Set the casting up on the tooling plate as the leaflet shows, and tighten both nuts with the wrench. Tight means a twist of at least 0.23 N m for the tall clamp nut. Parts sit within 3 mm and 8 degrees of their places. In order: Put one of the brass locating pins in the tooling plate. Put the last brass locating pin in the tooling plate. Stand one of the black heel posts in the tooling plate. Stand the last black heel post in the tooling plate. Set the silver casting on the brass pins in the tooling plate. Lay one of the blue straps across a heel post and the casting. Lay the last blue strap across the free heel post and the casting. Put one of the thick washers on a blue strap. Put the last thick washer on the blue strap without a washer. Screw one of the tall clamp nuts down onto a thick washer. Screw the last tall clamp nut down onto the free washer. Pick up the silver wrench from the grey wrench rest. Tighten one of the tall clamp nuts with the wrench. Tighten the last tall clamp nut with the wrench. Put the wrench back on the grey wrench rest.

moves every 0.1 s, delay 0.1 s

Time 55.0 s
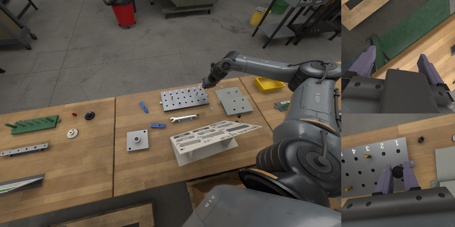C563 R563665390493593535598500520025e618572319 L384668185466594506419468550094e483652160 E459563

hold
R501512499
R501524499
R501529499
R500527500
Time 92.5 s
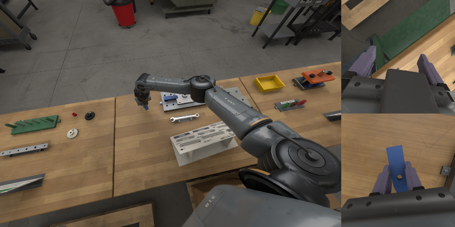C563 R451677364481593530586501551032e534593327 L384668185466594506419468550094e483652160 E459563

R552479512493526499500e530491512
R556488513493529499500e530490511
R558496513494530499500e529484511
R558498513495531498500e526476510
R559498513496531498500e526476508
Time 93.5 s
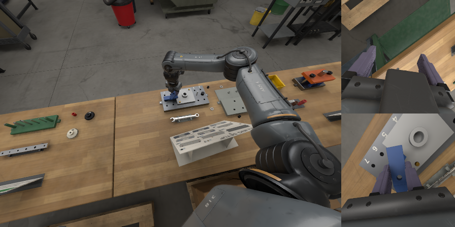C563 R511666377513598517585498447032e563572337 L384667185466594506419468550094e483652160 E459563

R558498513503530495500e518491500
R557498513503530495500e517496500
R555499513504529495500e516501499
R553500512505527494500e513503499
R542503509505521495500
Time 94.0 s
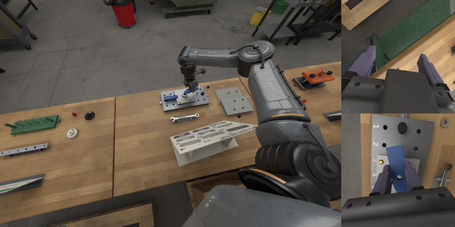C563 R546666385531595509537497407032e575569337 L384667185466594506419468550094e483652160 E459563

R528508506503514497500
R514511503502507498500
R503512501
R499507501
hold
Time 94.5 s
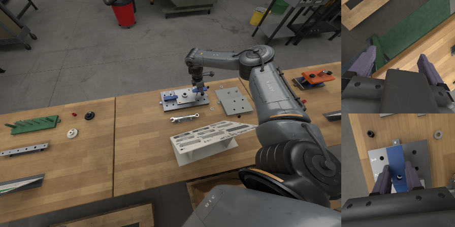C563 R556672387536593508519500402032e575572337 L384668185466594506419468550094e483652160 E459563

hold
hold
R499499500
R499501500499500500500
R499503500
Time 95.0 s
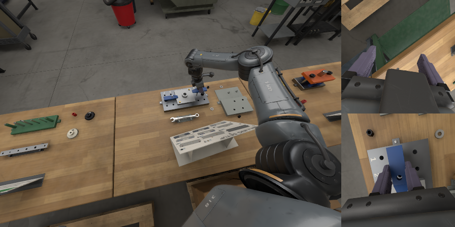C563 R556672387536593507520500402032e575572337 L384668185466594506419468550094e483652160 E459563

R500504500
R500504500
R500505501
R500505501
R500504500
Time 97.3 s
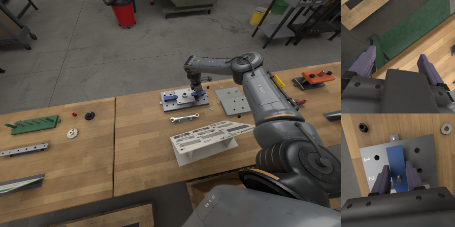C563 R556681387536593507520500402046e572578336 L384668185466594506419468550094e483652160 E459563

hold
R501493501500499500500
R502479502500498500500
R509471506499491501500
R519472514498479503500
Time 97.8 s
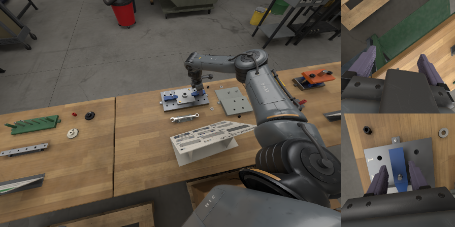C563 R557675388536593508523500403046e574575337 L384668185466594506419468550094e483652160 E459563

R527480519498471503500
R529491521499468503500
R529500521500467502500
R529503521501467500500
R528503521503469499500
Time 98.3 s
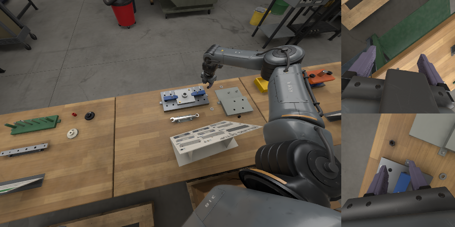C563 R572669398523595523572500430046e594569332 L384668185466594506419468550094e483652160 E459563

R525505519503472499500
R520507514503477499500
R514506510502483499500e515506491
R508503506501490499500
hold
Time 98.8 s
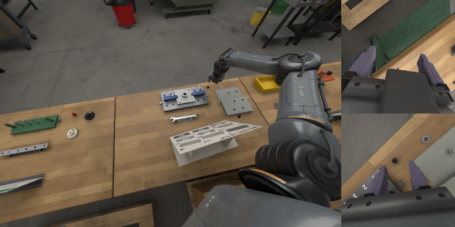C563 R583671407512593534595500468046e607571326 L385667185466594506419468550094e483652160 E459563

hold
hold
hold
B498496500
B491486500
B483473499
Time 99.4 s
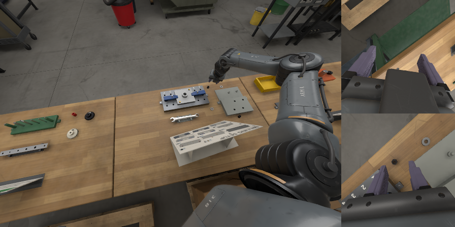C563 R583671407512593535595500468046e608571326 L384667185466594506419468550094e483652160 E459563

B477463499
B476460499
B479465500
B485475500
hold
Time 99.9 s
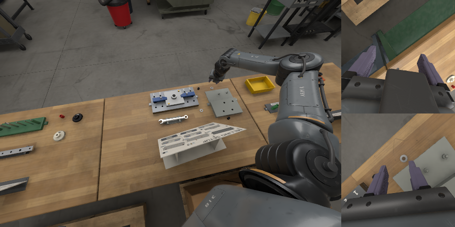C563 R584671407512593535595500468046e608571326 L385668185466594506419468549094e483652160 E459563

hold
hold
hold
hold
hold
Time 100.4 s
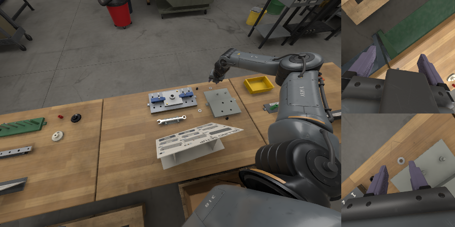C563 R583671407512593535595500468046e608571326 L384667185466594506419468550094e483652160 E459563

hold
hold
hold
hold
R501502501500494500500
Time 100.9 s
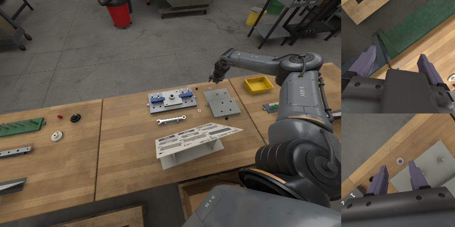C563 R583671407512593535595500468046e607571326 L384667185466594506419468550094e482652160 E459563

R503506502500489500500
R504519501500489500500
R503530502501492500500
R501534503501495500500
R501530505
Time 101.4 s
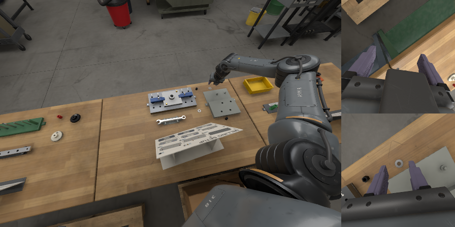C563 R584679408507593536598500483046e607573326 L385667185466594506419468550094e482652160 E459563

R501523507500499500500
R501518507
R501514505
R501511504
hold
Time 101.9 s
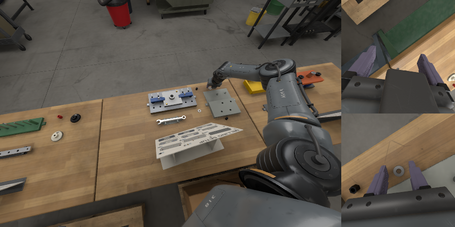C563 R585692411506593537599500485046e599580330 L384667185466594506419468550094e483652160 E459563

R500501501
hold
R500500500500500500475
hold
hold
hold
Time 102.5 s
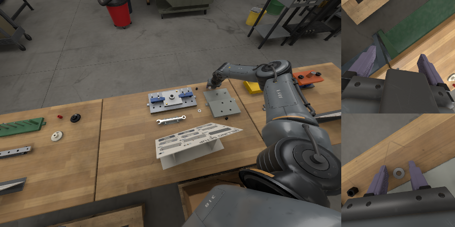C563 R585693412506593537599500485045e598581330 L384667185466594506419468550094e483652160 E459563

hold
hold
hold
hold
R500486500
R498470499
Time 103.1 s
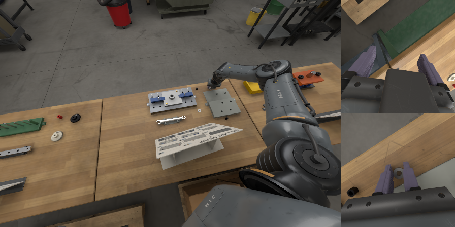C563 R585691411506593537599500485025e599580330 L384667185466594506419468550094e483652160 E459563

R491456496500498500500
R481451491499495500500
R467458485499491500500
R455469480499489500500
R448482476499487500500
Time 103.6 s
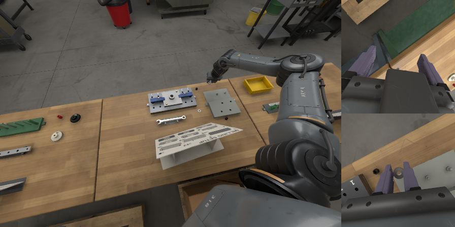C563 R574670406502593537600500495025e608571326 L385667185466594506419468550094e482652160 E459563

R445492475499486500500
R443497474499486500500
R443499474500485500500
R445501475500486501500
R448502475500487501500e480497510
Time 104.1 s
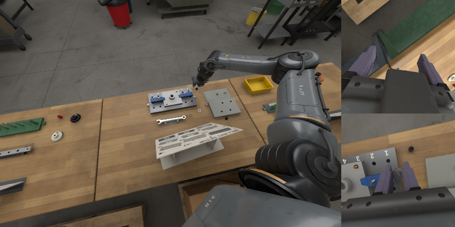C563 R543666392492593536598500522025e604570328 L384667185466594506419468550094e483652160 E459563

R456504480501489500500
R468507486501492500500
R484512492500495500500
R496514498
R500509500
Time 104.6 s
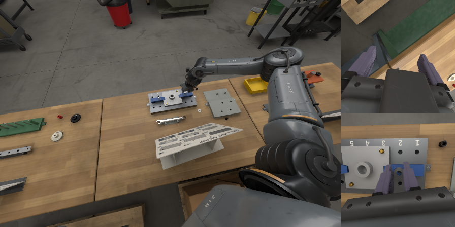C563 R526671384487593535593500537025e594571332 L384667185466594506419468550094e483652160 E459563

R501503500
hold
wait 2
R500502500
R500504500
R500505500
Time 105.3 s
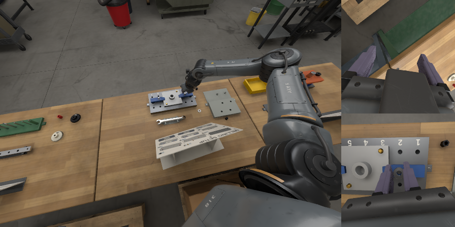C563 R526672384487593535593500537025e594571332 L384667185466594506419468550094e483652160 E459563

R500505500
R500506500
R500506500
R500505500500500501500
R500505500
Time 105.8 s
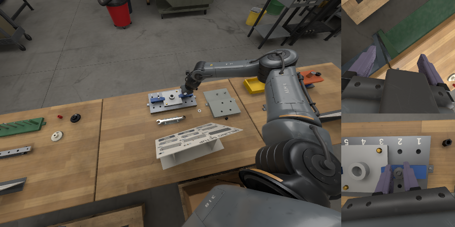C563 R526676384486593535593500537025e593573333 L384667185466594506419468550094e483652160 E459563

R500505500
R500505500
hold
hold
hold
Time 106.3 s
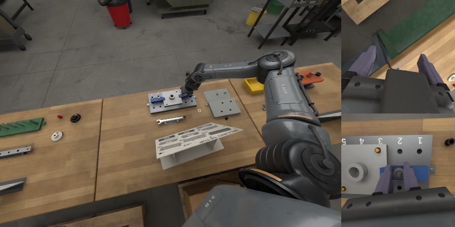C563 R526678384486593535593501537025e593573333 L384667185466594506419468550094e483652160 E459563

R500500500500500500514
hold
hold
hold
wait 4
R503494497499498499500
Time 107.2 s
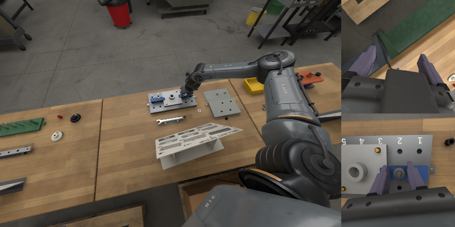C563 R526678384486593535593501537039e593573333 L384667185466594506419468550094e483652160 E459563

R508484491499495499500
R519480482499488499508
R534486469498479499500
R542496460498474498500
R544505456498472499500
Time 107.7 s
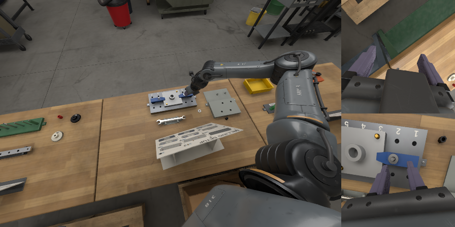C563 R537671374480594528581500558045e613571323 L384667185466594506419468550094e483652160 E459563

R539512460499474500500
R534519466500478501500
R526520474500483501500
R518517482500488500500
R510511491500493500500
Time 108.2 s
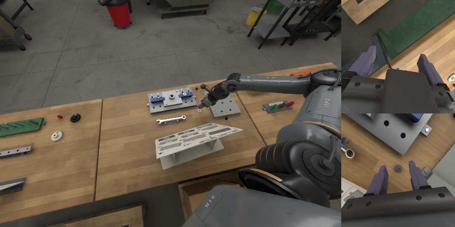C563 R555678356471594518553500585047e628572310 L385667185466594506419468550094e482652160 E459563

R503505497
hold
R500500500
hold
R498506501
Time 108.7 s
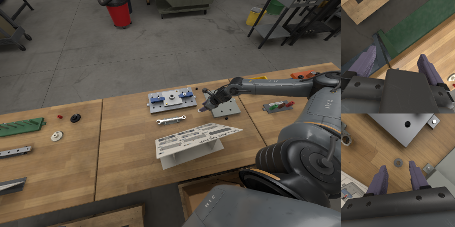C563 R557681353470594516548500588047e630572308 L384667185466594506419468550094e483652160 E459563

R495516502
R493522502
R493521503
R494518503
R496514502
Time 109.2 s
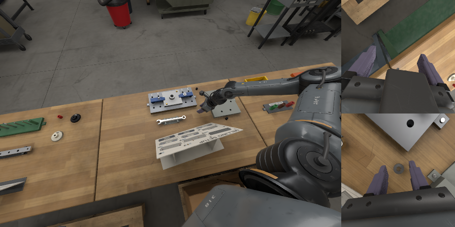C563 R554691355470594516548500588047e622574315 L384667185466594506419468550094e483652160 E459563

R497509502
hold
hold
R500500500500500500475
hold
hold
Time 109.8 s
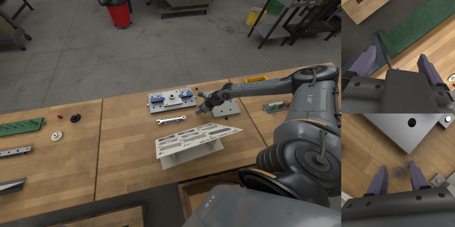C563 R553693355470594516548500588047e621575317 L384667185466594506419468550094e483652160 E459563

hold
hold
hold
hold
hold
R500487500500500500496
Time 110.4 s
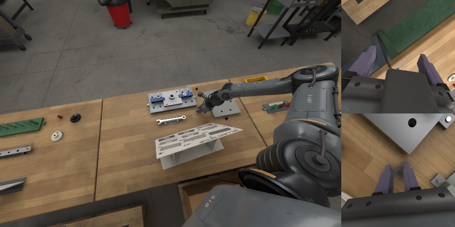C563 R553693355470594516548500588025e621575317 L384667185466594506419468550094e483652160 E459563

R498473501
R493461502500499500500
R485455503500497500500
R472458506499495499500
R460466509499492499500
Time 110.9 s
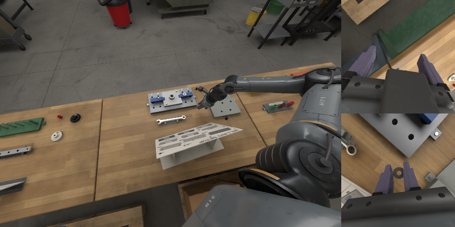C563 R550677356469594516546500589025e626572312 L385667185466594506419468550094e482652160 E459563

R451478511500490499500
R447489511500490500500
R445496511500490500500
R445498512500490500500
R446499512500489500500e449498524
